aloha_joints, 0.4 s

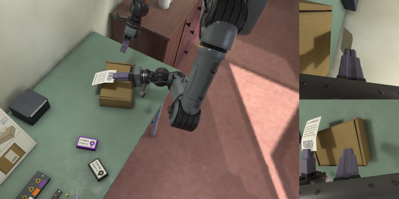R joints 58 29 -89 110 -51 -35 -32, 391 30 942, 22 43 -88, 9 -90 -42, 0. L joints 7 38 -88 105 83 -21 -66, 385 188 922, 97 6 -23, 23 2 97, 0. Torso joints 539. Base. Camera 190 911 1830, 2 -58 -82, -98 -19 11
[0.130, 0.664, -1.535, 1.841, 1.451, -0.371, -1.152, 0.00, 1.014, 0.505, -1.560, 1.918, -0.887, -0.605, -0.557, 0.00, 0.539, 0.000, 0.000, 0.000]

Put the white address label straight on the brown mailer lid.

[-0.132, 0.469, -1.332, 1.841, 1.452, -0.202, -1.354, 0.00, 1.014, 0.504, -1.560, 1.916, -0.885, -0.606, -0.558, 0.01, 0.539, 0.000, 0.000, 0.000]
